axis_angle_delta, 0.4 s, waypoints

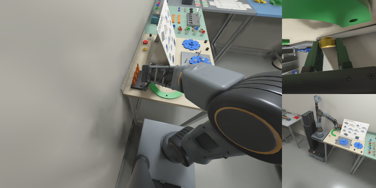R 417 141 43, 64 -35 -68, 45 89 -3, 28. Base. Head 12 60. Camera 5 180 497, 49 10 -87, 21 -98 0

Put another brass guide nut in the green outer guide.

position: -0.4 -0.7 -0.6; rotation: 0.35 0.06 -0.93 4.6; gripper: 0.0
base: 0.0 0.0 0.0
